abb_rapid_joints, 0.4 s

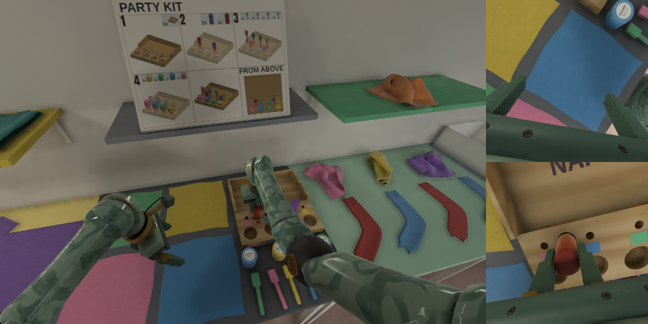R joints 38 -12 4 56 131 111 147, 528 -160 82, 1 -1 -100, 0 -100 1, 29. L joints 26 28 -37 110 83 -112 13, 407 123 171, 11 -32 -94, -94 -35 1, 110. Torso joints 444. Base. Head -12 42. Camera 116 -17 709, 73 -16 -67, -21 -98 0
T_ROB_R: MoveAbsJ [38.2,-11.9,4.4,56.3,131.3,111.0,146.9], vmax, fine, tool0;
T_ROB_R: g_MoveTo 29.4;
T_ROB_L: MoveAbsJ [26.0,28.0,-37.0,110.2,82.9,-111.6,12.6], vmax, fine, tool0;
T_ROB_L: g_MoveTo 110.0;
Set_torso [444.5];
Set_base [0.0,0.0,0.0];
Set_head [-12.1,42.0];

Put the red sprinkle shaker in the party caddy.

T_ROB_R: MoveAbsJ [37.8,-12.0,4.7,56.5,131.5,110.5,147.0], vmax, fine, tool0;
T_ROB_R: g_MoveTo 18.3;
Set_base [-0.1,0.0,0.0];
